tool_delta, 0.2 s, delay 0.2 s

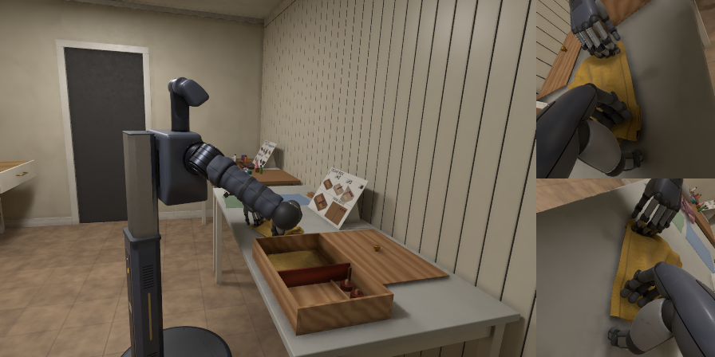R 71 588 1398, 6 99 10, -41 -7 91, 43, tips 15 17 124, 21 76 125, 4 76 125, -12 76 122, -28 78 109. L -62 588 1596, 11 99 1, -69 7 72, 44, tips 15 -17 124, 21 -76 126, 4 -77 126, -12 -77 122, -28 -77 109. Base. Camera 605, 1 21 98, 100 -4 0

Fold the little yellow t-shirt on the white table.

R500507502497500500488t500504500i500492500m500492500r500491500l500492500 L499494502502500500487t500495500i500508500m500507500r500507500l500507500 B500500500
